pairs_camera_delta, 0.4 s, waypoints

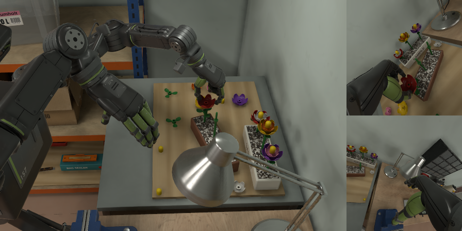R -94 25 833, 1 71 70, 93 26 -27, 96, tips 15 -12 123, 21 106 124, 4 106 125, -13 107 122, -28 104 102. L 114 -51 1241, -5 70 71, -96 -22 15, 27, tips 15 -16 124, 15 -73 125, 7 -44 67, -10 -42 59, -22 -40 54. Base. Camera 998, 0 -71 -70

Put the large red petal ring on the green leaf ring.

R: position x=+0 y=+0 z=+0 | L: position x=+0 y=+8 z=+8 grip=-15 thumb thumb_x=+0 thumb_y=-6 thumb_z=-1 index index_x=+1 index_y=+5 index_z=-1 middle middle_x=+0 middle_y=+0 middle_z=+0 ring ring_x=+0 ring_y=+0 ring_z=+0 little little_x=+1 little_y=+0 little_z=+1 | base forward=+0 left=+0 turn_left=+0.0
